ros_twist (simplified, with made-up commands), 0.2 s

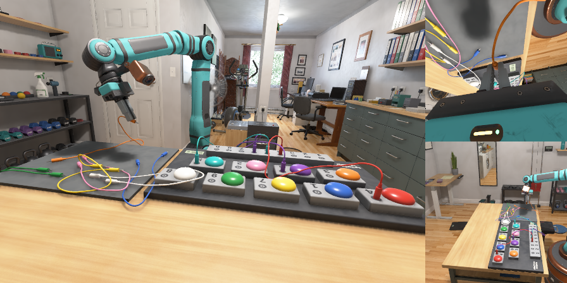R 558 -26 152, -9 43 -90, -98 -19 0, 11. Base. Camera 1115 511 289, -89 -35 -29, -38 92 3

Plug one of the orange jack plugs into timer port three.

twist: {linear: {x: -0.042, y: 0.254, z: 0.030}, angular: {x: -0.50, y: -0.12, z: 0.36}}
gripper: {position: 0.000}
cmd_vel: {linear: {x: 0.000, y: 0.000}, angular: {z: 0.00}}
